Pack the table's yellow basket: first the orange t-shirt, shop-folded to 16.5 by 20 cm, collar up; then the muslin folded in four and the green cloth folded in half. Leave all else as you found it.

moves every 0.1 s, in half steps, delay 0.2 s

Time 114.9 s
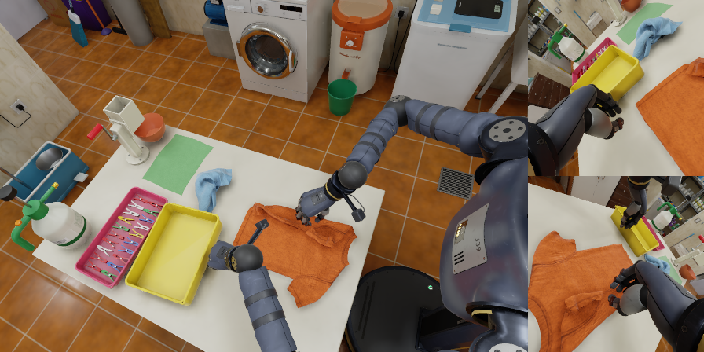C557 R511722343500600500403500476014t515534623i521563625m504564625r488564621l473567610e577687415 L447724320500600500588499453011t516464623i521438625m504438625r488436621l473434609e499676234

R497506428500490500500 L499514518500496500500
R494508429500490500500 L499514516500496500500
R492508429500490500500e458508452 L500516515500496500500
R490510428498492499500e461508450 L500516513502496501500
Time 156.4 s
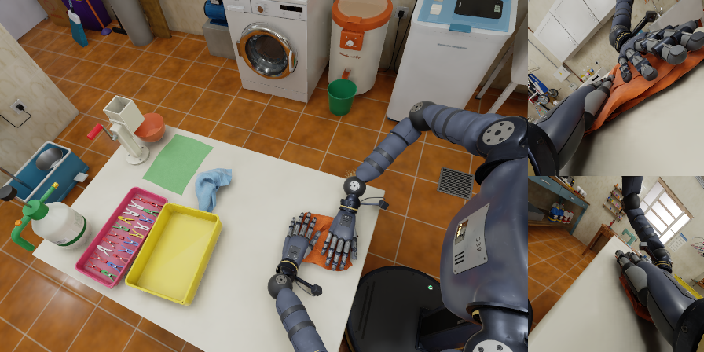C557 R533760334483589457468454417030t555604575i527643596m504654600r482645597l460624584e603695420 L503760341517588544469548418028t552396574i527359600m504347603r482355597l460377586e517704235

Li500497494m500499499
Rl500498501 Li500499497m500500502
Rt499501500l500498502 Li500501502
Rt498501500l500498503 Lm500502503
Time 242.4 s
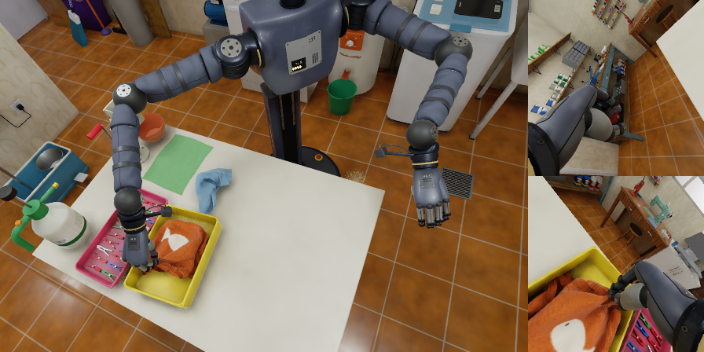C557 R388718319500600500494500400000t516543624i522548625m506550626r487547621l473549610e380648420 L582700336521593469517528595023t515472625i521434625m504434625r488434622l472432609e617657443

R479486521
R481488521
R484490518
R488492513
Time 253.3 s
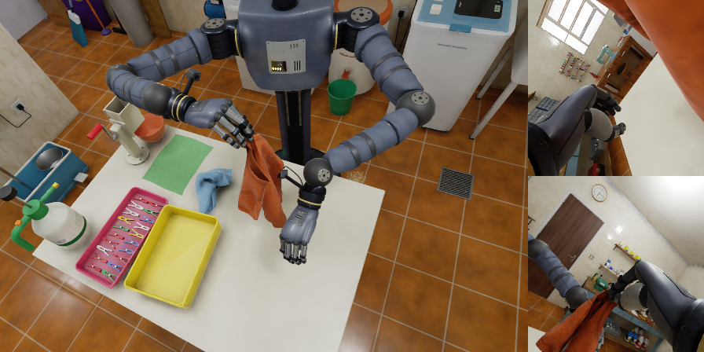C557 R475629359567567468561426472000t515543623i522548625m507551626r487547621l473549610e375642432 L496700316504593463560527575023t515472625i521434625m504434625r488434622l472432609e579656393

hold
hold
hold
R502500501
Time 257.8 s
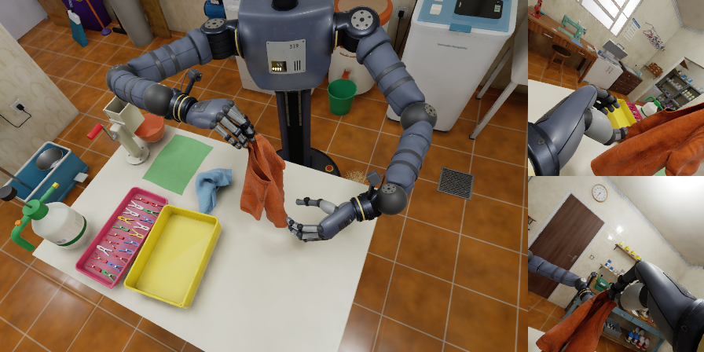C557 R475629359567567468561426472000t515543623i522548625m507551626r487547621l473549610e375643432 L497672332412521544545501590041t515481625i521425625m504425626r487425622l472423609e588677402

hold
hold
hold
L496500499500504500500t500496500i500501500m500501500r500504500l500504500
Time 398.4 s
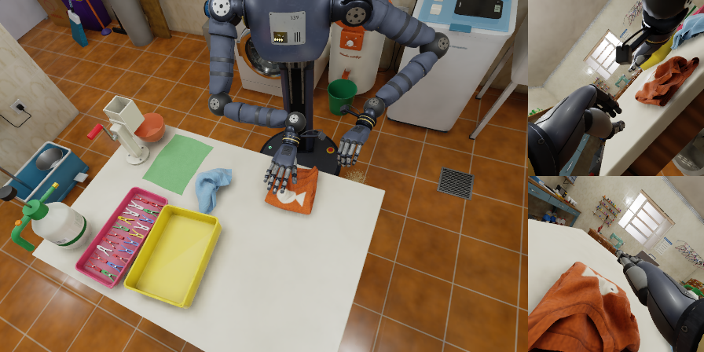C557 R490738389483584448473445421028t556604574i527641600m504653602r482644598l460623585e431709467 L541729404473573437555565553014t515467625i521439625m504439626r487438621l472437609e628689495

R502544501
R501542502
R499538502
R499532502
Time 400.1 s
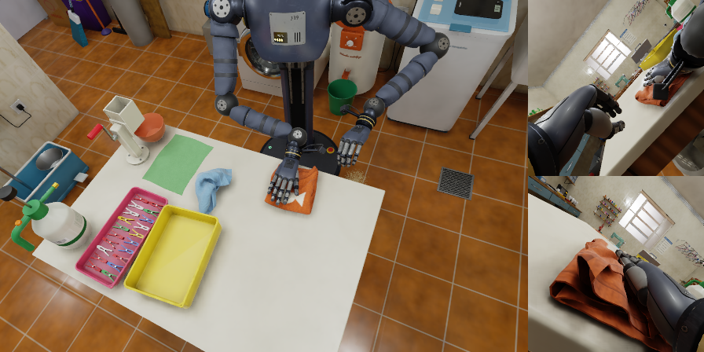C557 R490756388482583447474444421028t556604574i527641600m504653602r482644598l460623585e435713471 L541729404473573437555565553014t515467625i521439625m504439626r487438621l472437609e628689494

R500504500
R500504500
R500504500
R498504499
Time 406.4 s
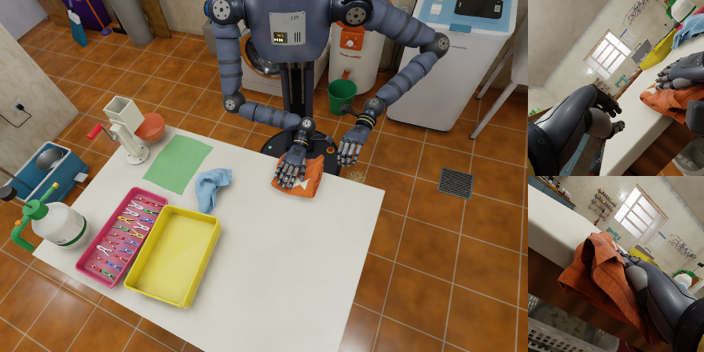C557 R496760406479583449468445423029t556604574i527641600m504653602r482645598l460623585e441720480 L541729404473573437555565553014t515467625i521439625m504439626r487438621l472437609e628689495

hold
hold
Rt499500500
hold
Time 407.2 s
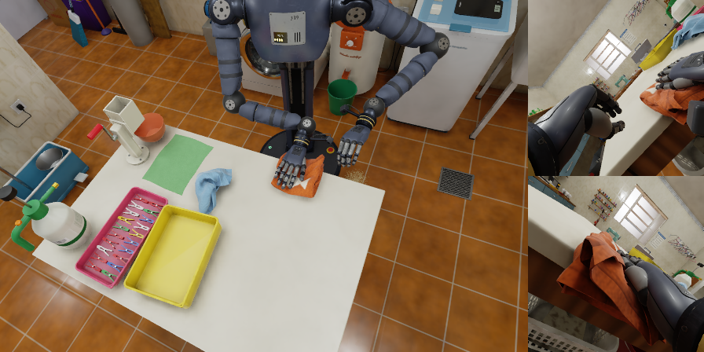C557 R496759406479583449468445423028t554604574i527641600m504653602r482645598l460623585e440720479 L541729404473573437555565553014t515467625i521439625m504439626r487438621l472437609e628689495

R496456505498500501500t503500500
R493450515496498505500
R491450524493496508500t503499500e477492493
R486454531492494512500t501500500
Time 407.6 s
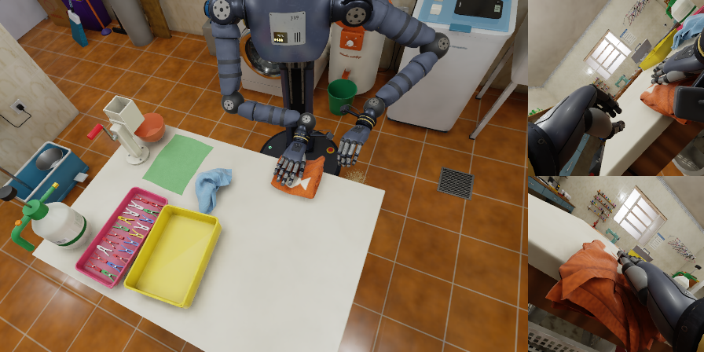C557 R496752407478582448469443424028t554604574i527641600m504653602r482645598l460623585e438719479 L541729404473573437555565553014t515467625i521439625m504439626r487438621l472437609e628689495

R483458537489494515500
R480462540488494517500e472506517
R477466541488492517500e470514531
R475470541488490519500t501500500e468514538
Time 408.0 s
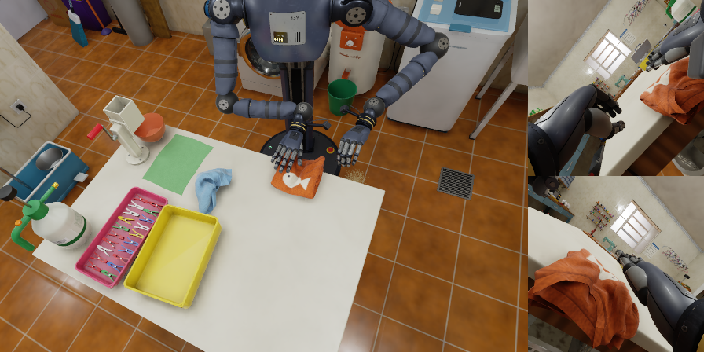C557 R493742414473576441478436427028t556604574i527641600m504653602r482645598l460623585e432719480 L541729404473573437555565553014t515467625i521439625m504439626r487438621l472437609e628689495

R474472538488490519500e467512540
R476480532488492519500e469510539
R480488525489494515500e476508532
R486492519493494510500t498501500
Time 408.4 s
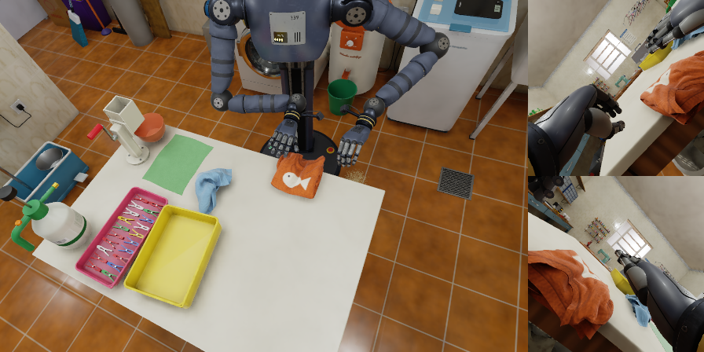C557 R487735422467567433492428431029t557603574i527641600m504653602r482645598l460623585e425721488 L541729404473573437555565553014t515467625i521439625m504439626r487438621l472437609e628689495

R492494512496496507500
hold
R498500499t501500500
hold
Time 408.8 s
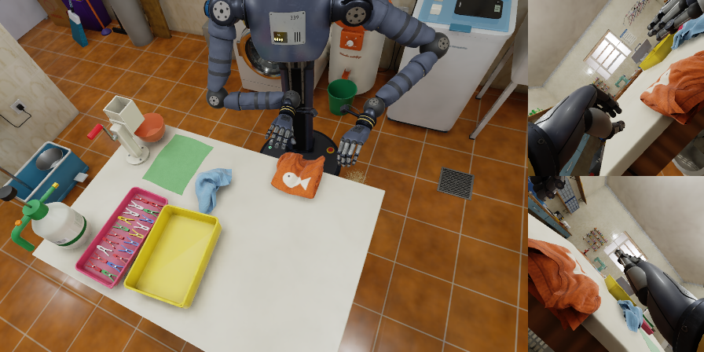C557 R485733425465561429500424435028t556604574i527641600m504653602r482645598l460623585e422721490 L541729404473573437555565553014t515467625i521439625m504439626r487438621l472437609e628689495

hold
Rt500499501i500499501
Rt515485510i498491509m500495505r501499501
Rt520457528i496480517m500481515r502491509l501497503
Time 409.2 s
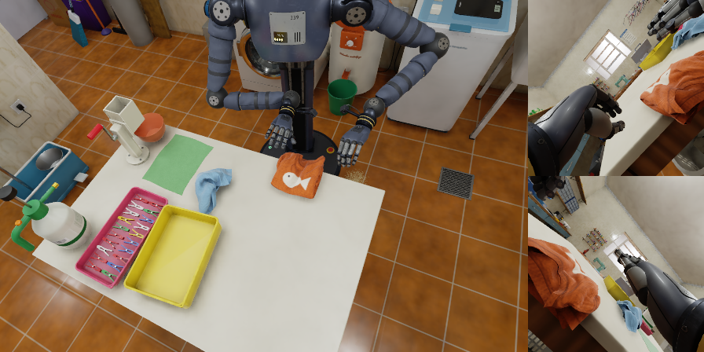C557 R484733425465561429500424435029t557603574i527641600m504653602r482645598l460623585e422721490 L541729404473573437555565553014t515467625i521439625m504439626r487438621l472437609e628689495

Rt503427543i496477517m500467519r503484514l504495506
Rt463410542i497478513m500465516r504468520l508489512
Rt442423523i498483509m500475509r503477514l509487512
Rt456455507m500485504r502484508
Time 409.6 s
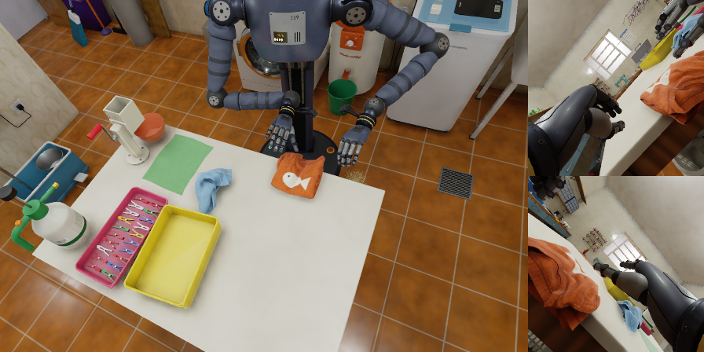C557 R484733425465561429500424435068t565536618i522616620m504622622r485627613l464618591e422721490 L541729404473573437555565553014t515467625i521439625m504439626r487438621l472437609e628689495

Rt479478497m500492501r501491503l503495504
Rt491492497l502495503
Rt493496499
hold
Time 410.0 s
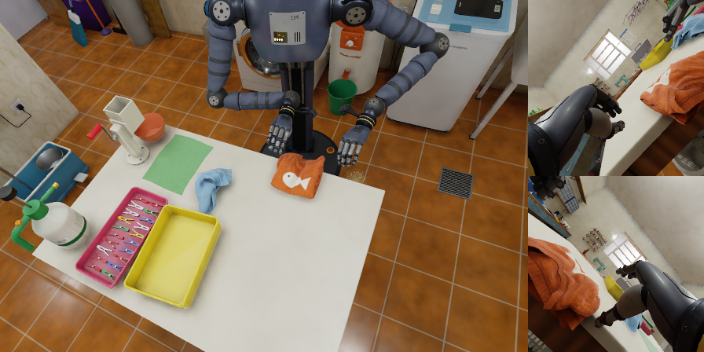C557 R484733425465561429500424435096t520489624i521604625m504606625r487608621l470607601e422721490 L541729404473573437555565553014t515467625i521439625m504439626r487438621l472437609e628689495

Rl501498502
hold
hold
Rl500501499
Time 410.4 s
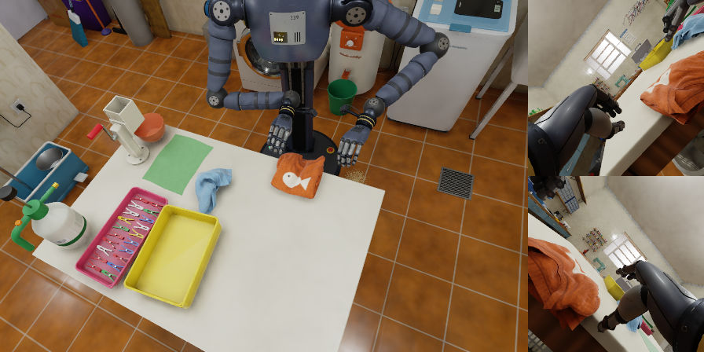C557 R484733425465561429500424435096t515488623i521604625m504606625r487607621l472603603e422721490 L541729404473573437555565553014t515467625i521439625m504439626r487438621l472437609e628689495

hold
Rl500502499
Rl500499501
Rl500499501
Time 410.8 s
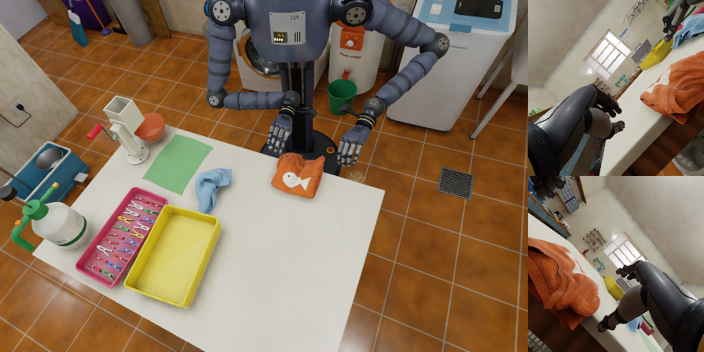C557 R484733425465561429500424435096t515488623i521604625m504606625r487607621l472605602e422721490 L541729404473573437555565553014t515467625i521439625m504439626r487438621l472437609e628689495

Rl500499500
Rl500501499
hold
hold
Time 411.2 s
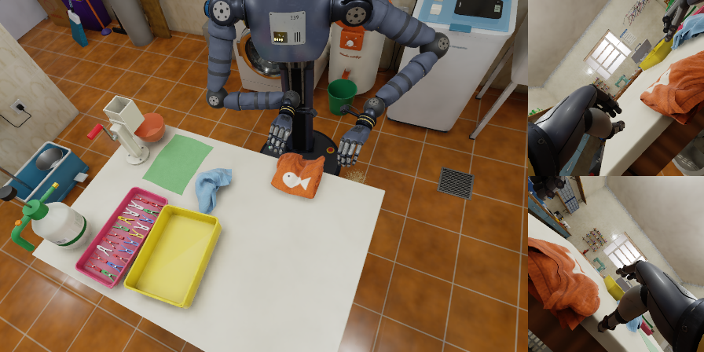C557 R484733425465561429500424435096t515488623i521604625m504606625r487607621l472602604e422721490 L541729404473573437555565553014t515467625i521439625m504439626r487438621l472437609e628689495

hold
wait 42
R502500507496498499500t500506501i500496500m500495500r500494500l500497501 L502500507497502503500t500505499i500495500m500495499r500495500l500495500
R504502514494496498500 L504502516494502506500t500513499i500487500m500487499r500490500l500490500
R504504522490496499500t500505501i500499500m500499500r500495500 L505506526493504510500t500521500i500479500m500481500r500484500l500481500
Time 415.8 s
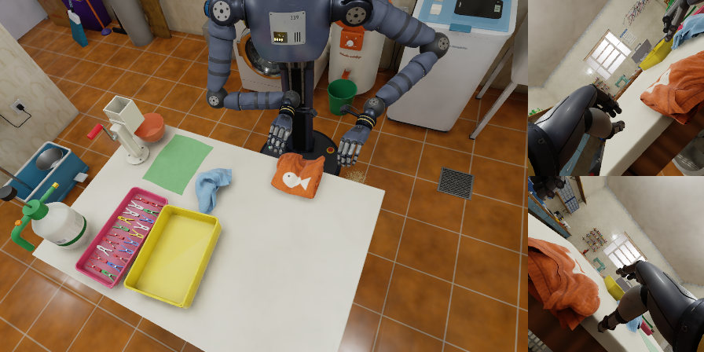C557 R485733426465560428500423436096t515489623i521603625m504605625r487606621l472602604e421721491 L541729404472572437555566552015t515468625i521438625m504438625r487438621l472436609e628690496

R506504527488494498500m500498500 L503506530490506512500t500526500i500475500m500478501r500478501l499479500
R506506527486494498500i500503498 L507510531490504512500t500524500i500477500m500477500r500475500l499477497
R505506526486494498500 L509514532490502512500r500483500l501486496
R505508525488494498500 L507514531490502512500t500507500r500490499l501493497
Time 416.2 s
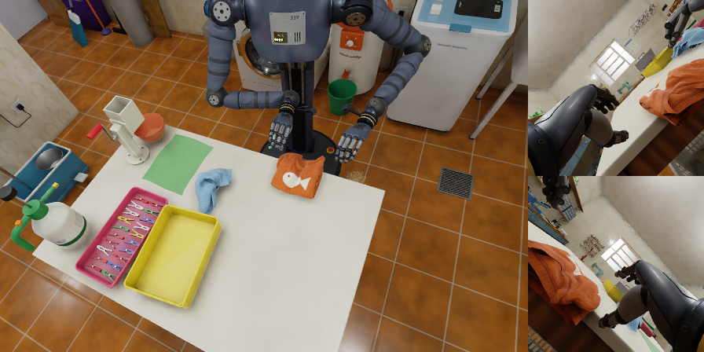C557 R486734430469554422502418442090t515494624i521597627m504601625r487601621l473597606e420722493 L542730410464566434550573545068t515495625i521411626m504413626r487413622l471410609e614707519

R507510525486492498500e496510528 L503514532490504514500m500497500
R508512528482490497500e496510534 L500516534487506517500
R508514528480490496500 L496518534483508520500
R505514525480490498500 L489518530483508520500e436516518
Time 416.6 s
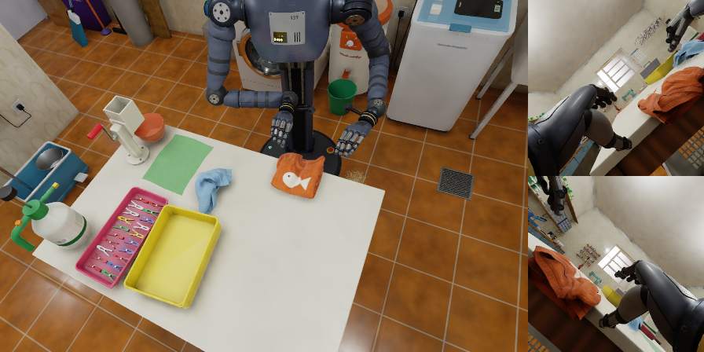C557 R488735436475546415503412452089t515494624i521596627m504601625r487601621l473597606e420724499 L543733417456556430544582538083t515502625i521404625m504404625r487404621l473406607e587719536

R506516521480490498500 L485522523483506520500e463512505
R510518516480490496500 L482524518483506520500e474510496
R515518511482490497500 L478524516485508521500e478510489
R518520510482490497500 L474526517486508519500e484510485
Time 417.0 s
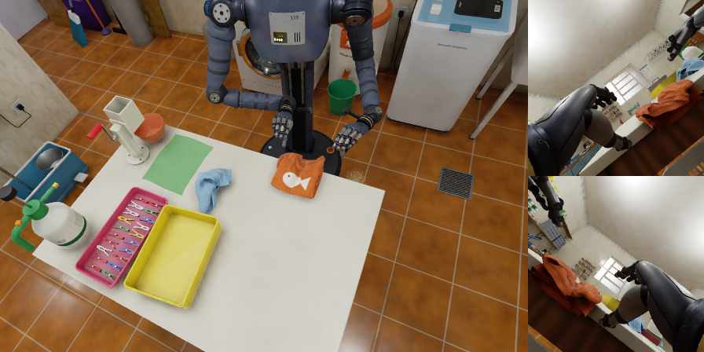C557 R490738440482532407505406466089t515494624i521596627m504601625r487601621l473597606e420724500 L539737423445539426532591525083t515502625i521404625m504404625r487403621l473406607e576722539

R519522506480490496500 L468528517484508518500e485512481
R524524503480490496500 L463530518484506518500e486512477
R525524499482490497500e532512512 L461528518486506519500e489512476
R523522499484492497500e530514524 L464526516487506517500e494510473
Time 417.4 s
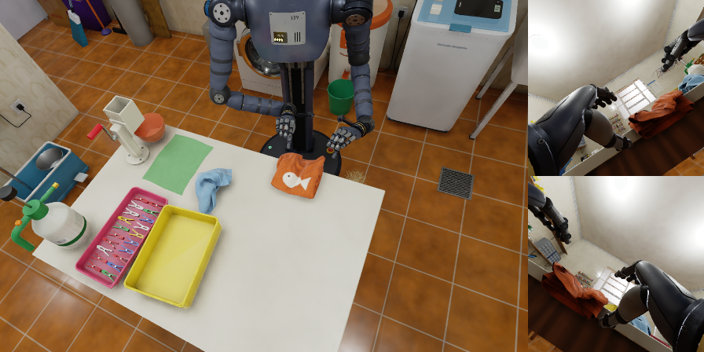C557 R494742442490519402504402481089t515494624i521596627m504601625r487601621l473597606e425726499 L532742427437522425519597512083t515502625i521404625m504404625r487403621l473406607e573725535

R517518499488494498500e527512521 L471520512490506512500e497510474
R511512497490496499500e519506512 L479514508493504508500e499506481
R507508498e512504508 L486510504496502505500e500504487
hold
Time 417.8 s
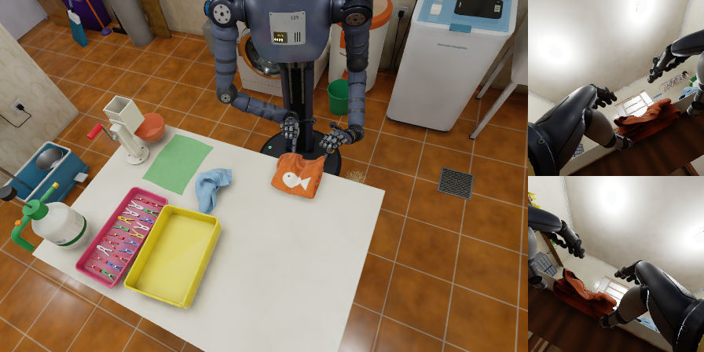C557 R499746441495509400503400491089t515494624i521596627m504600625r487601621l473597606e431728503 L526746430433509426509599504083t515502625i521404625m504404625r487403621l473406607e571727530

R500500500500498500500
R500500500
R500500500500500500500
Rt500499500i500505498m500501500r500501500l499504498 Lt500502500i500499500m500499500r500499500l500496498
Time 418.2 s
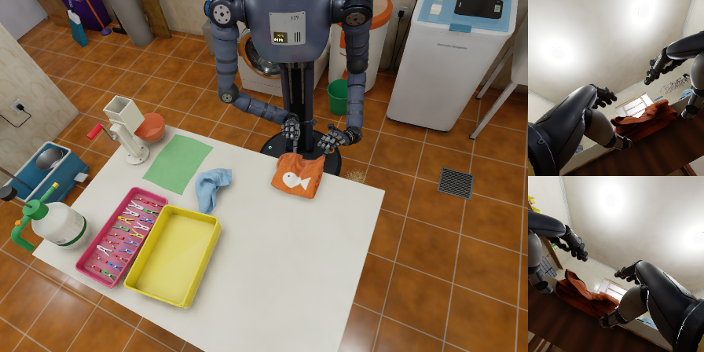C557 R499746441496508400504400492089t515494624i521596627m504600625r487601621l473597606e431728503 L525746430433508426509600503083t515502625i521404625m504404625r487403621l473406607e571727529

R499500498t500498500i500506498m500502500r500502500l499505498 L499500498t500506500i500494500m500494500r500494500l500493497
R498502493t500498500 L495502494e507500492
R497502489 L494502492l499494497e510502488
R499502489 L495504490e508502488
R499502489 L495504490
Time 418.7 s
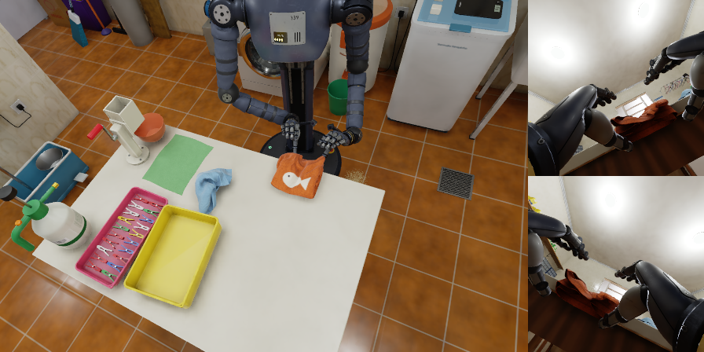C557 R499747440496508400503400492093t515492624i520597627m504602625r487603621l472601604e431728503 L525747429433508427509600503094t515508624i521398625m504399625r487398622l473400605e572727528

R497502489 L495502490
R497502489 L495500490
R497502491 L495502490e506502487
R498502491 L495502490e510502486
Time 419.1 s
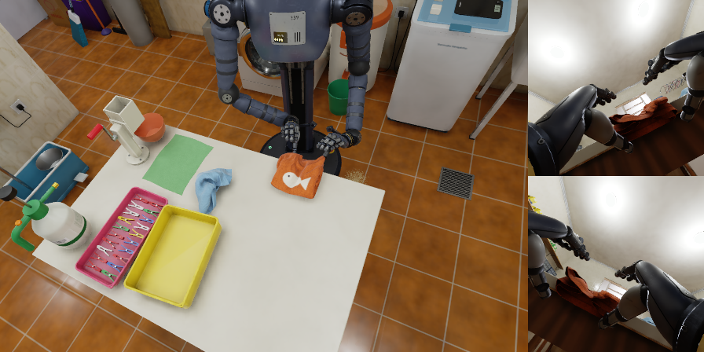C557 R498747437496508400504400492093t515492624i520597627m504602625r487603621l472601604e432728501 L524747427433508426509600503095t515508624i521398625m504398625r487398621l472400605e572728525

R499504489 L495502490e508502486
R499502489 L495502490e506502487
R497502491 L495502490500502500500e506502487
R497502491 L495502490e504502487
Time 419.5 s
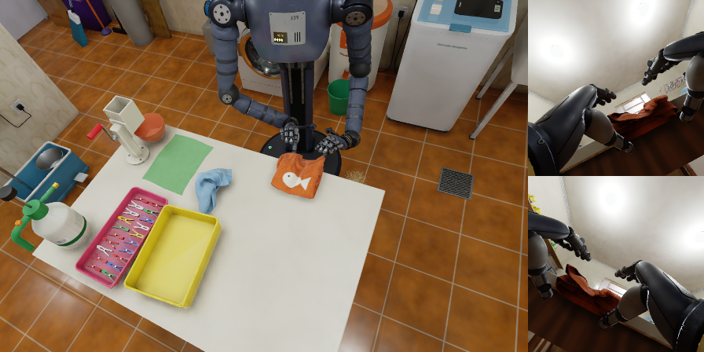C557 R498748435496508400503400492093t515492624i520597627m504602625r487603621l472601604e432728500 L522748425433508426509600503095t515508624i521398625m504398625r487398621l472400605e574728522

R495502488502502501500 L495500490e504500487
R495500488 L495500490e505500489
R497500491500500500500 L497502491e505502489
R497500491 L497502489e506502487
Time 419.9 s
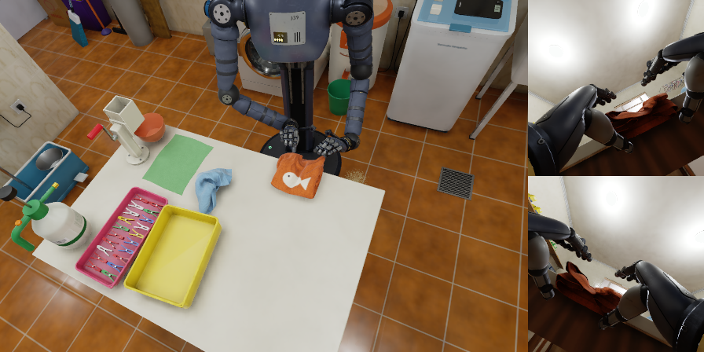C557 R497748433495509401504400491093t515492624i520597627m504602625r487603621l472601604e432727500 L521748422432508427508600503095t515508624i521398625m504398625r487398621l472400605e575728520

R495500488 L495500488e506500487
R495500488 L495500490e503500489
R497500491 L497500491
R497500491 L497500491
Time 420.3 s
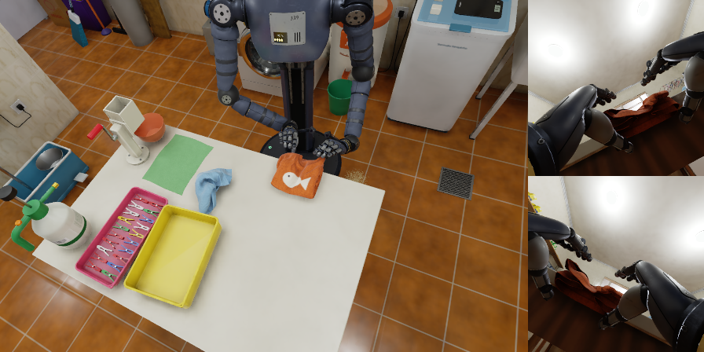C557 R496748431495508400504400491093t515492624i520597627m504602625r487603621l472601604e431727498 L520748420432508427509600503095t515508624i521398625m504398625r487398621l472400605e576729517

R497500491 L495500488
R495500488 L495500488
R495502488 L495500488
R497502489 L497500491
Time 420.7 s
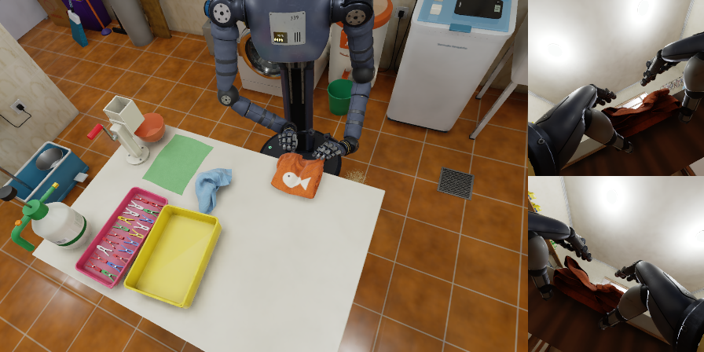C557 R495748428495508400504400491093t515492624i520597627m504602625r487603621l472601604e431727498 L519748418432508427509600503095t515508624i521398625m504398625r487398621l472400605e575729515

R497500491 L497500491
R495498490 L497500491
R495500490 L495500488
R497500489 L495500488
